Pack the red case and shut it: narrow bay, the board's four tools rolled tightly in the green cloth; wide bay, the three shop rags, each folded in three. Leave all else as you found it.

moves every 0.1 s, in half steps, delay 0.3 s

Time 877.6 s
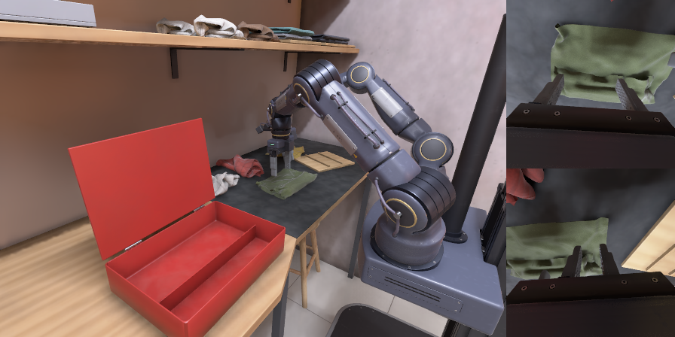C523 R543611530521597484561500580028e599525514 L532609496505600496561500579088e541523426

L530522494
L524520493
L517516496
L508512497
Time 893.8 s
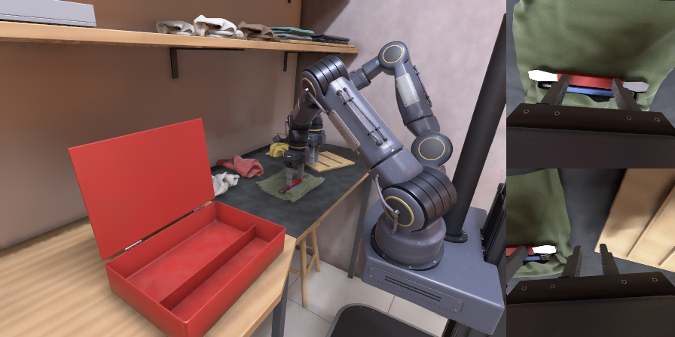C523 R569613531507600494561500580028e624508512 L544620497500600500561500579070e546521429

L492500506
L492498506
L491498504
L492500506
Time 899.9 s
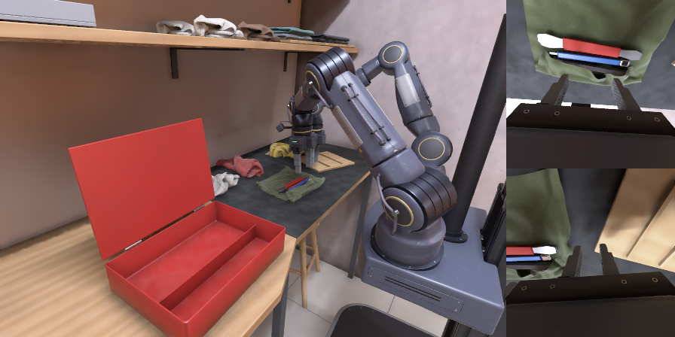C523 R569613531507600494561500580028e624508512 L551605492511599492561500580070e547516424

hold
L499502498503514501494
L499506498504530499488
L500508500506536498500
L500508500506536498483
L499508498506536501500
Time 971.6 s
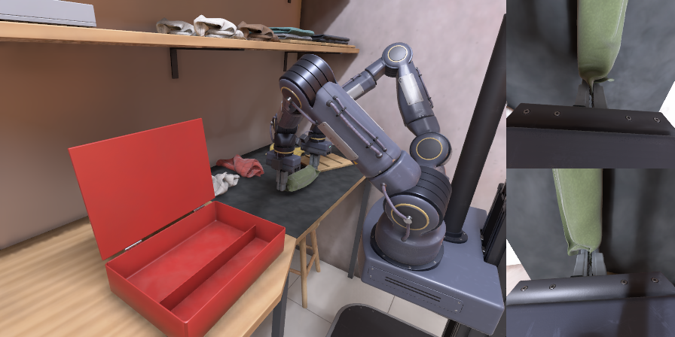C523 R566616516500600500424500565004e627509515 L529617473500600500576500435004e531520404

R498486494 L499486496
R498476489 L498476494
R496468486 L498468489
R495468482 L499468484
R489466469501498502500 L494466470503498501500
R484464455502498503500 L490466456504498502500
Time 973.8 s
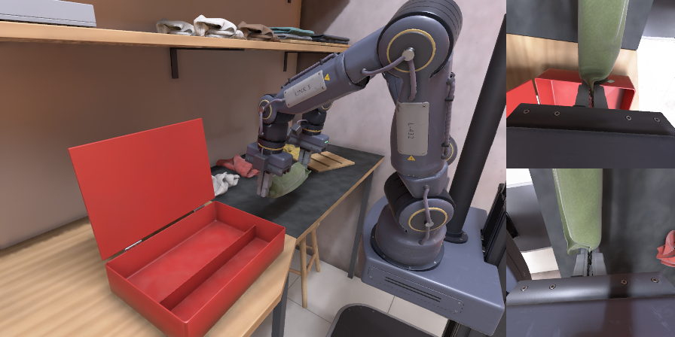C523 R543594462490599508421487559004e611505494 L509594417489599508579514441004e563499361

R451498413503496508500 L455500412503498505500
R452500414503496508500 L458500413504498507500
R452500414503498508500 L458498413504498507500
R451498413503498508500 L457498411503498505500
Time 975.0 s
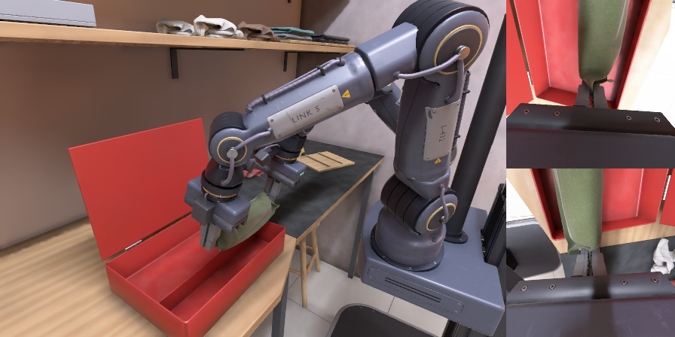C523 R513594408479596516421474555004e582524451 L481594362478596515580527446004e564501355

R485510474501500504500 L489512476
R486510476 L489512476504500502500
R492504484 L496506486
L502502496
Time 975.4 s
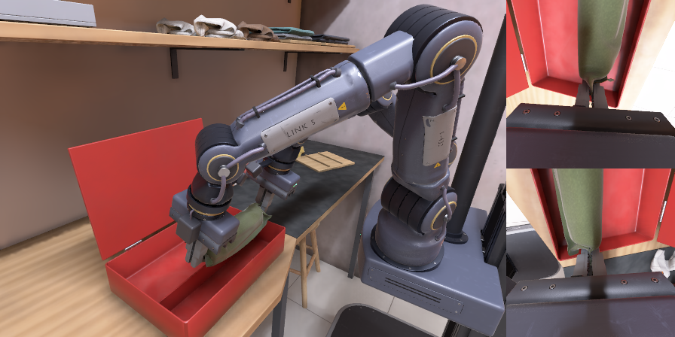C523 R508596400477596517421471554004e580531442 L476596354475596516579530446003e560504352

hold
R503498501
R503498501501500502500
hold
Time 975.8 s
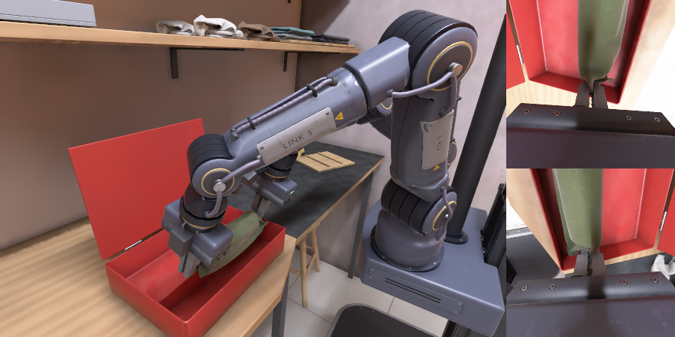C523 R506598397476595517421470554004e579535438 L474598351474595518578531446003e558505351

hold
R501498502
hold
hold
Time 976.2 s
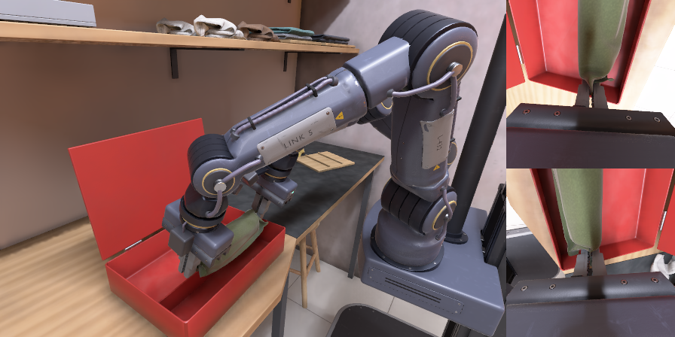C523 R506598397475595518421470554004e579535438 L474598351474595518578531446003e558505351

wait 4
R502512499499498503500 L504514502
R502526499 L504528499
R502534499 L504536499
R502532499501500502500 L506534501501500502500
R502532499e492516503 L506534501
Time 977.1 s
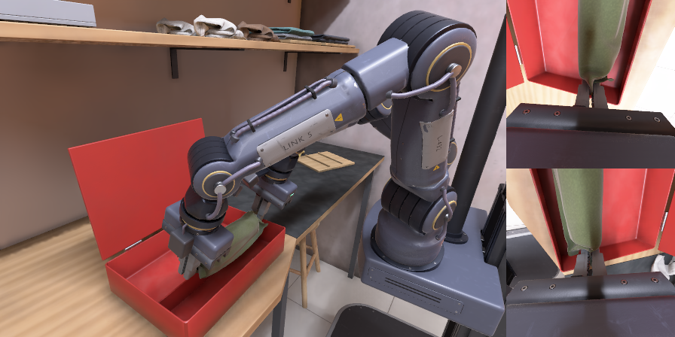C523 R506600397475595518421469553004e579535438 L474600351474595517578531446003e558505351

R503532498499500503500 L506534501
R503530501499500503500 L506532501503500501500
R503528501 L506530501
R503526501 L504526502
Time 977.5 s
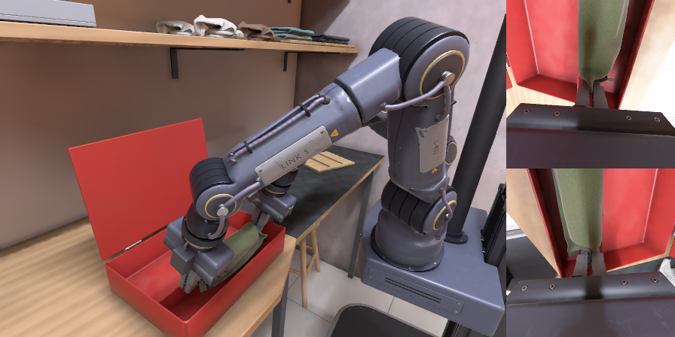C523 R506607396474595519422468553004e578537438 L474607350473595518578532446003e555508349

R503526501 L505526504
R501524502 L507526503
R501522502 L506526501
R502518499498500501500 L506520501499500498500
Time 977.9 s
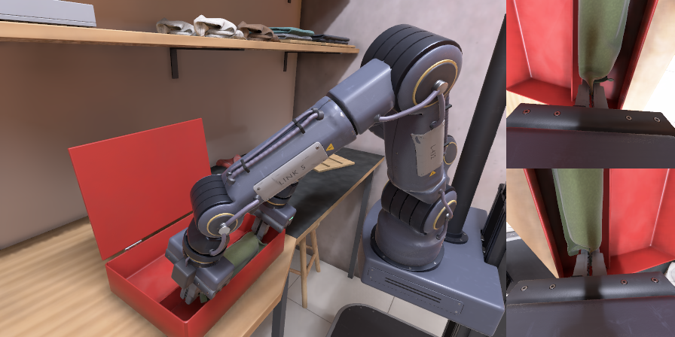C523 R506614396474595519422468553004e577539438 L474614350473594518578533447003e553510347

R503516498497500499500 L506516501498500497500
R504512499497500495500 L506514501497500495500
R504512499496498493500 L506514501498500494500
R508510497494498492500 L509512499496500491500
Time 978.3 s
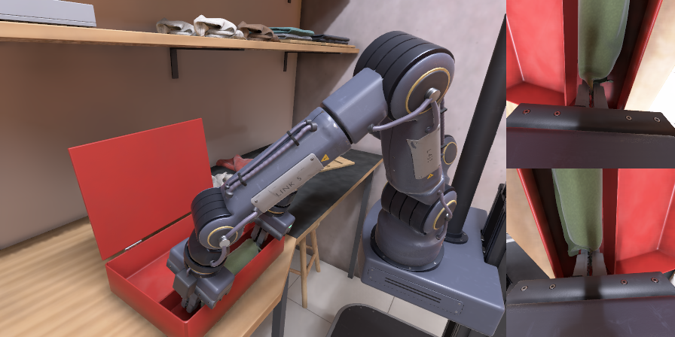C523 R506619396474595518422468554004e576541438 L474618350473595518578532447003e550512346

R511508495492500488500 L512510497492500488500
R511508495491500487500 L514508496491500487500
R513508494489500488500 L516508494490500485500
R514506493490500485500 L517510493489500483500
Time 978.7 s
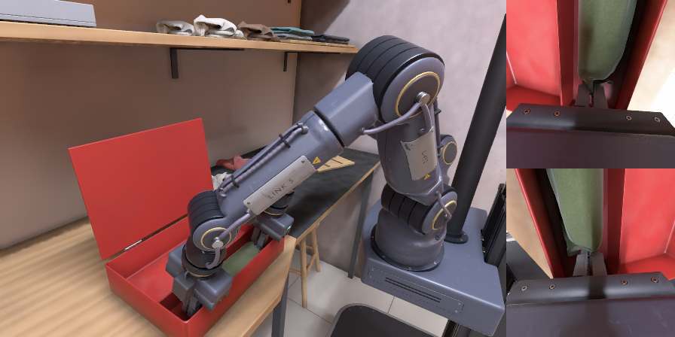C523 R507620396479597515420474554004e575543439 L475621350478596515580527446003e548513346

R514506493490498485500 L516510492489500483500
R511508495491498487500 L516510492492500484500
R514508496491500487500 L516510492492500484500
R514508496495500489500 L514510493492500488500
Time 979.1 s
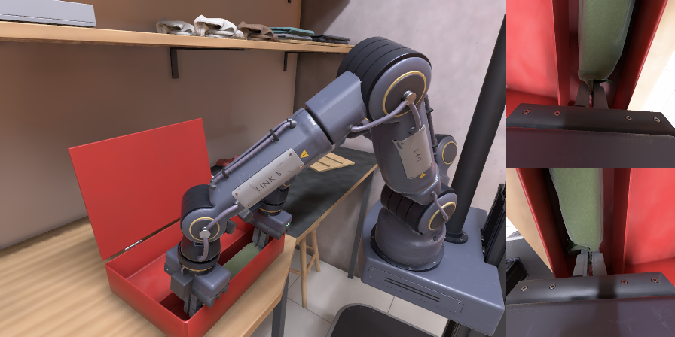C523 R508621395487599509419484556004e573545441 L476621349486599509581517444004e545514349

R512508497
hold
L513510494
hold
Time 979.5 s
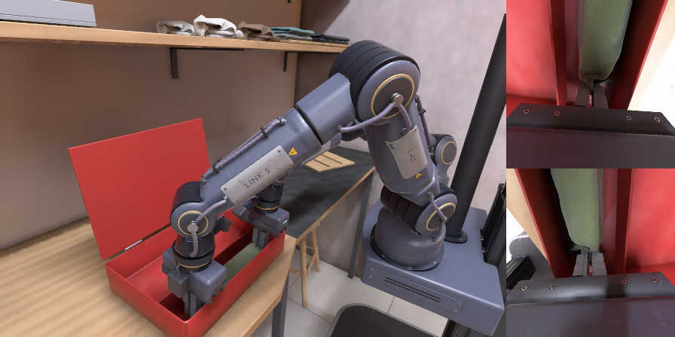C523 R508621395493600504418491557004e572548442 L476621349493600505582509444004e543515350

hold
hold
R506504501498498494500 L508506497497500495500
R504500502497498492510 L504502499496500493510
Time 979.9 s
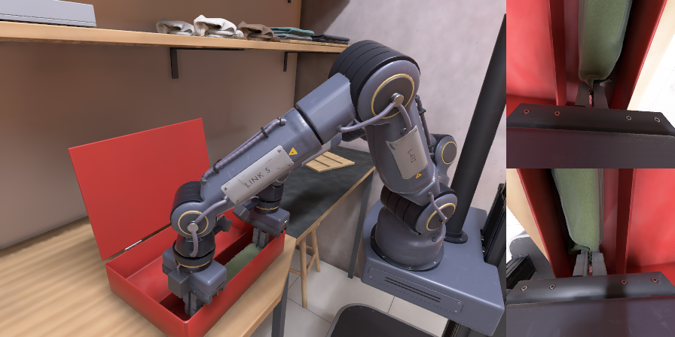C523 R508621395493600505418491557004e572548442 L476621349493600505582509444004e543515350

R502500503496500493500 L504502499494500492500
R501500502497500495524 L504504499494500492524
R501500502497500495500 L504504499496500493500
R499498503497500495500 L501500502495500496500
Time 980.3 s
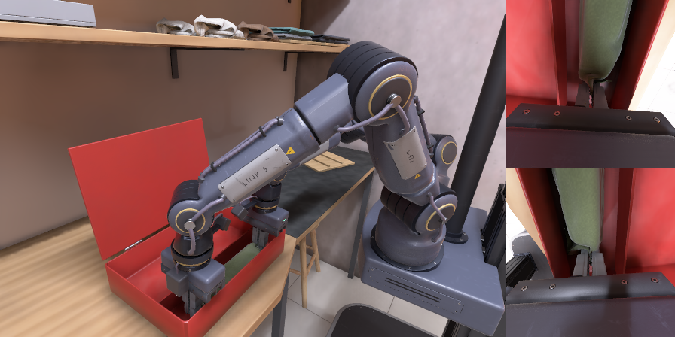C523 R508621395495600503417494556004e571549441 L476621349494600504582507444003e543515351

hold
R503500505 L502496499
R509498506 L498496494
R511494512 L495494489
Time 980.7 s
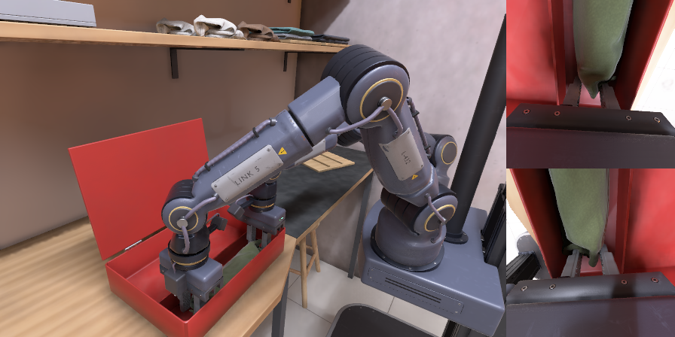C523 R508621395499600501417498556028e571551442 L476622349498600501583502444027e541516352

R513494515499500498500 L493494486499500498500
R514494517 L493494486
R513494515 L493494486
R512486514 L493488486500500500500
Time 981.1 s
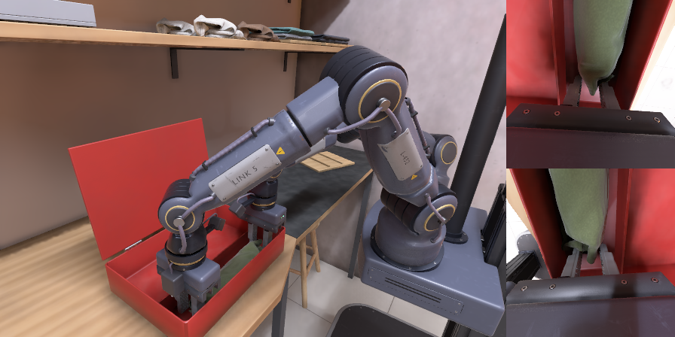C523 R509621397499600501417498556028e571549444 L475621347499600501583502444027e540516352

R508472509499500498500 L496472491
R505454504 L501454497
R504444502 L503442501
R504442502 L503442501
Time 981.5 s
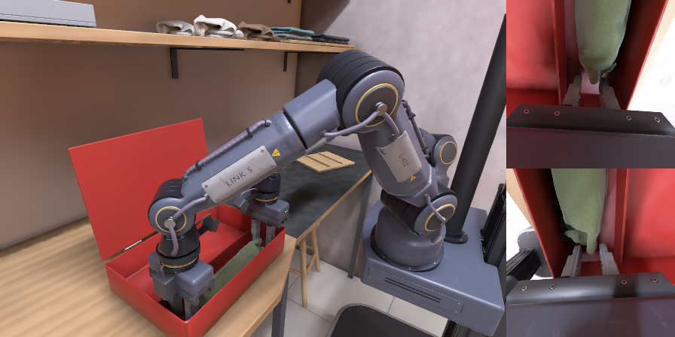C523 R511619399500600500417499556028e571545448 L473619344500600500583500444027e539517351

R503442505 L502442503
R506446508 L503444508
R510446522 L504446517
R513452537 L505452525500500500503
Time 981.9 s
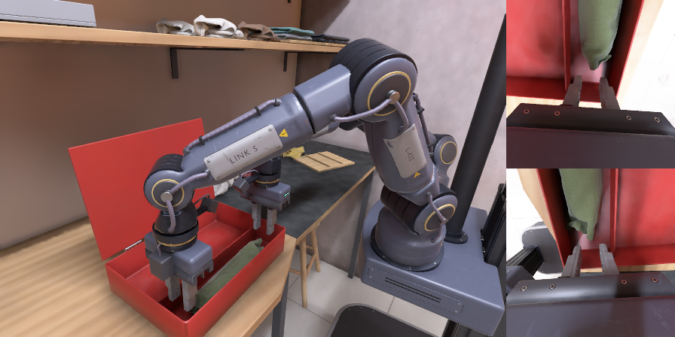C523 R511608400500600500417500556028e572541448 L473608344500600500583501444027e543514352

R516452549 L505452533
R519454553 L505454535
R519456553 L505454535
R516460549e513474544 L505458533
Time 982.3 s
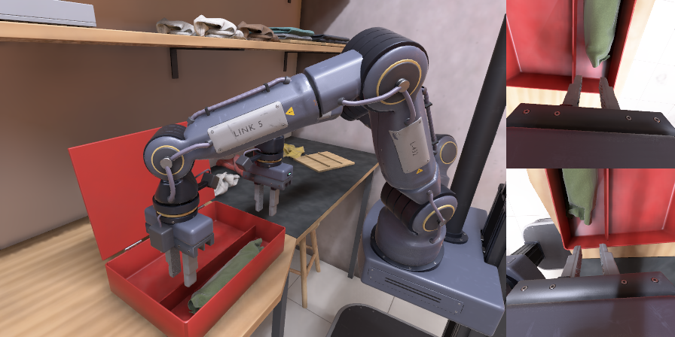C523 R512598404500600500417500556028e575535452 L473599347500600500583501444027e547510354

R511474531 L503474519
R506488516 L503490508
hold
L504498499
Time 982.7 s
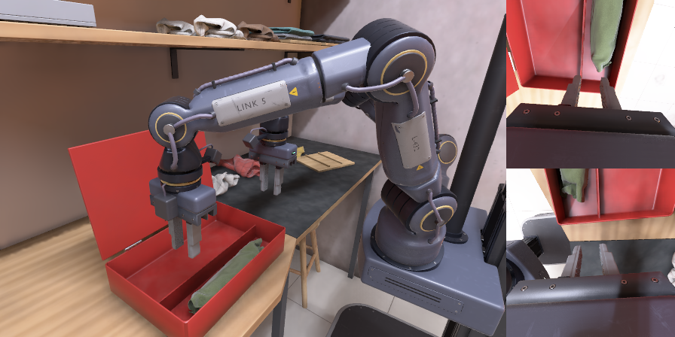C523 R516588416500600500417500556028e578527462 L474589355499600500583501444030e550507356

hold
hold
hold
L504498502
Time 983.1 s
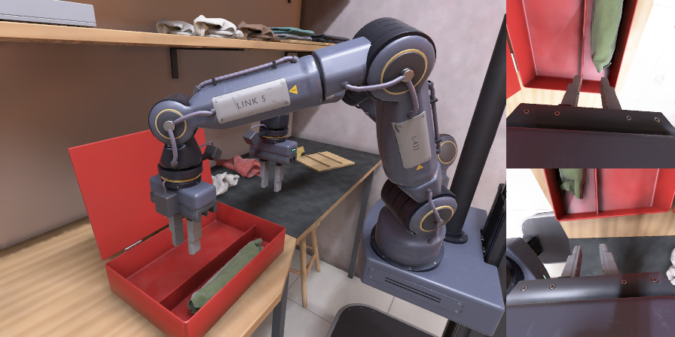C523 R516588417500600500417500556028e579526463 L474588355500600500583500444030e550507356

R506498501
hold
R503498501
hold
R512498521501508502507 L513496520502492499505
R527496559499522503500 L535494559502480499500
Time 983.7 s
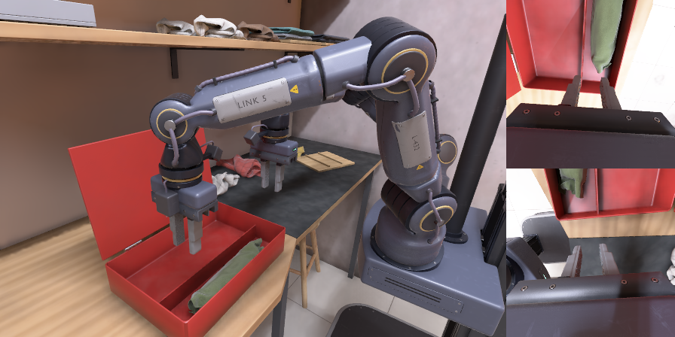C523 R516588417500600500417500556028e579526464 L474588356500600500583500444030e550507357

R539492590498534504512 L550492589503470501510
R543492596498536504500 L556492597504466499500
R541494593498536504505 L555494593504464499506
R542494595498536504500 L556494595504464499500
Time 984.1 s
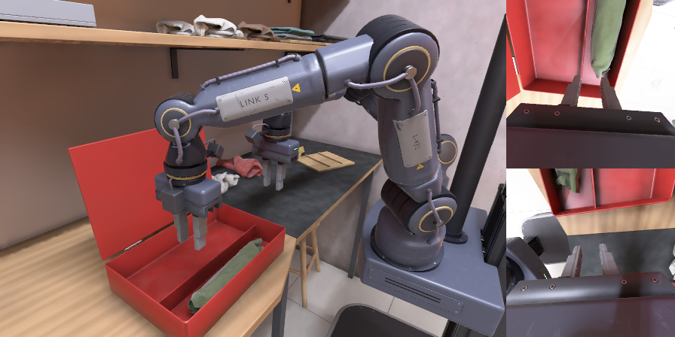C523 R518588422500600500422499562028e582523469 L477588361500600501586500449036e552505358

R542494595498536504505 L555492593504466499505
R543494596499536503500 L555492596506464498500
R539494594499536503505 L552494595506464498505
R535496592498536504500 L546496594506466498500
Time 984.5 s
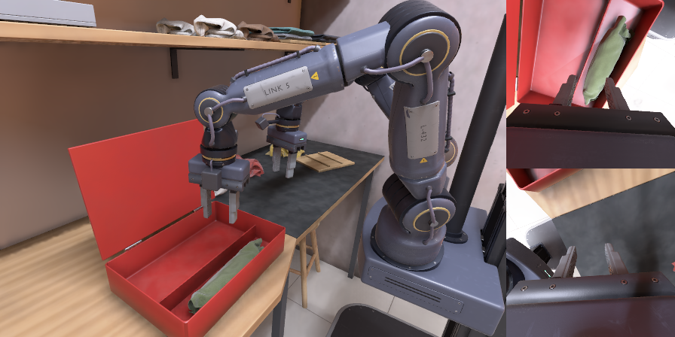C523 R526587442496600499440499580045e593513484 L488587380499600503596502473046e560501360

R531498593498536504503 L538498595506464501503
R524498590501536504500 L529500596506464501500
R516500585501536504503 L520502598507464503503
R508502584502536506500e531496525 L510502597507464503500
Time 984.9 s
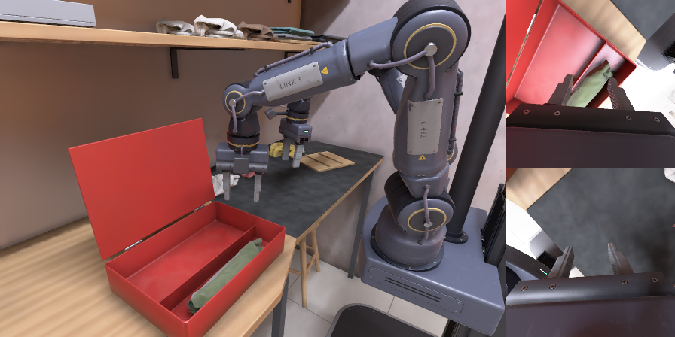C523 R534586461493600499464498593055e607507494 L498586400499600507600501498056e564499362

R503504583503536508500 L503504597508462504500
R496506580503536508500 L494506595509462506500
R491506576503536508504 L491506595509464506503
R485506575504534509500 L489506594509464506500
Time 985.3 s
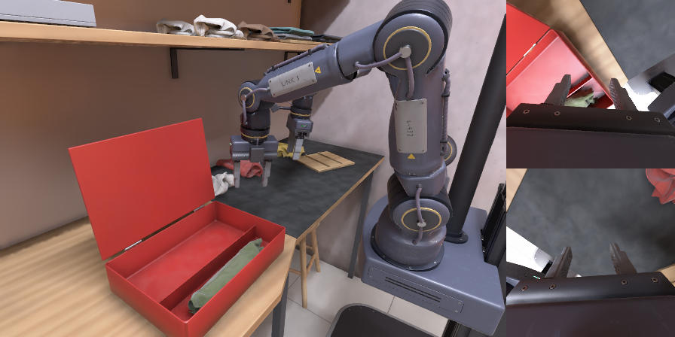C523 R537586479490599501489498599061e615504499 L503587420495599510597503523062e560499366

R484508576503534512500 L490506596509462506500
R484508573503534512500 L489506594509464506500
R485506575503536512503 L490506596511464505503
R484506573503534512500 L489506594512464507500
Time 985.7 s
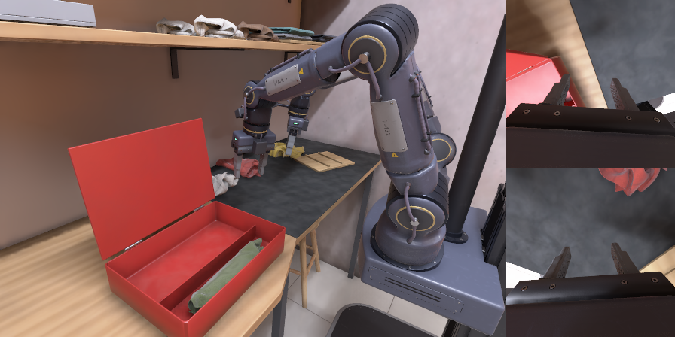C523 R535588496485599507516496599065e618504502 L501588441488598513587504549065e551502375

R483508574502534513500 L490506596512464507500e476520569
R483508574500534514500 L490506596513464505500
R487506559499528510500 L493506575512472504500
R496502529 L497502536507486503500
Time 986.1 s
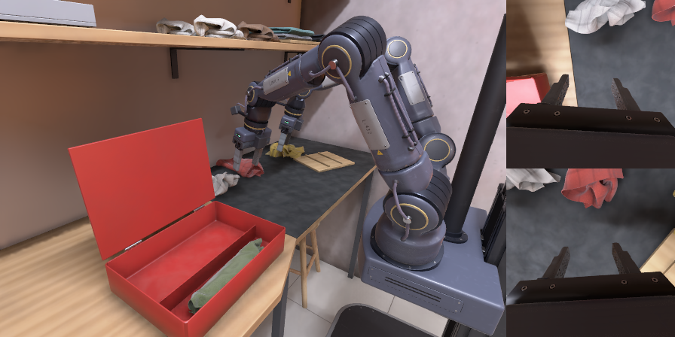C523 R531590512479597513540496592068e618505503 L498590461480597515571503570068e546505388

R499498503501504502500 L499498506
R502498496501500502500
hold
hold
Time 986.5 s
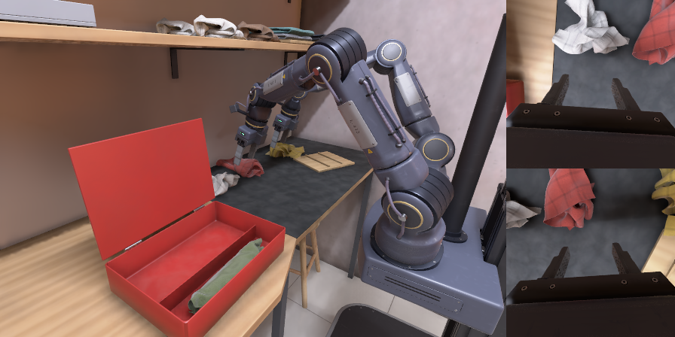C523 R528591524475595517556500583068e616507505 L496592476475595517556500583068e543508399

hold
R501498497
R499498496 L501500497
R499498496
hold
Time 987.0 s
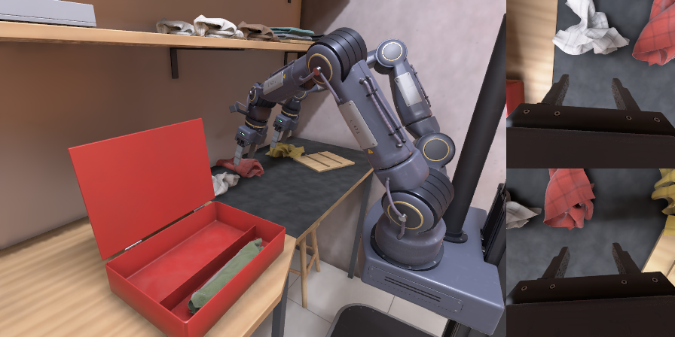C523 R529591524475595517556500583068e616507505 L496591476474595518556500583068e543508399

L501498497
R502498499
R500498500502498499497 L502498499500502500497
R495504503507484500500 L505502504496512501500
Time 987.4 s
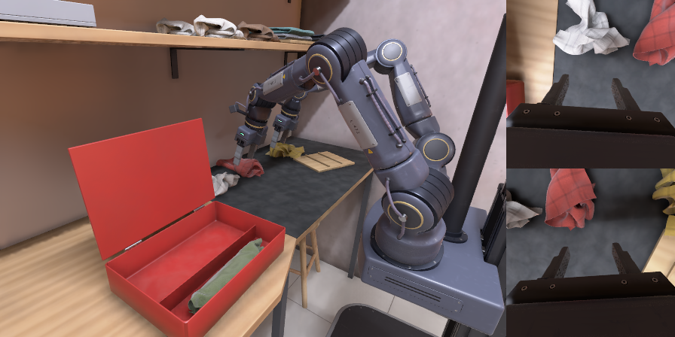C523 R528591523475595517556500583068e616507505 L496591476474595518556500583068e543508399

R488510508513472501500 L508508509491522504500
R485514513516464502500 L511510509489528505495
R485514513517462500500 L512510511489530505494
R486512512517464500493 L511510509489528505500
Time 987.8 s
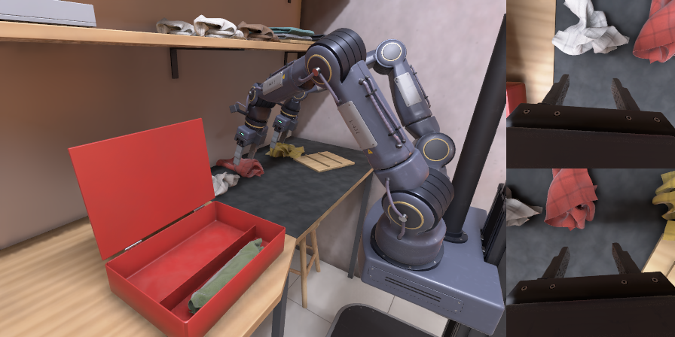C523 R527592524473595519550497586068e616507505 L496592476475595517561502579065e543508399

R485512513519464499489 L509510511489528505496
R485512513519464499500 L511510509491528504500
R486512512519464499497 L511510509491530504496
R486512512519464499500 L509510511491530504500
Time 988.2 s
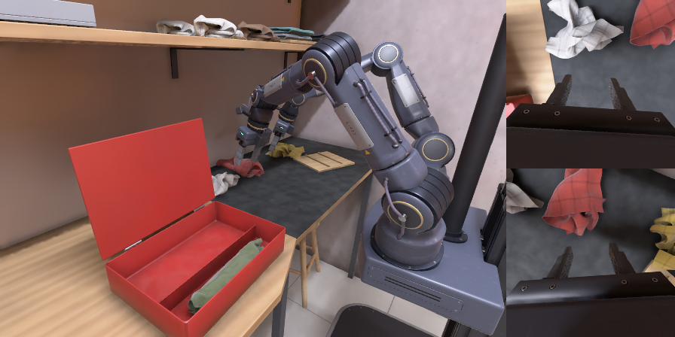C523 R524595526468592522526486596054e614509507 L498594478475596515576510565055e542510402

R483512511521466498496 L511508512491528504497
R483512511521466498500 L509510511491528504500
R485512510521466498496 L511510509489528505496
R486512512522466497500 L511510509489530505500
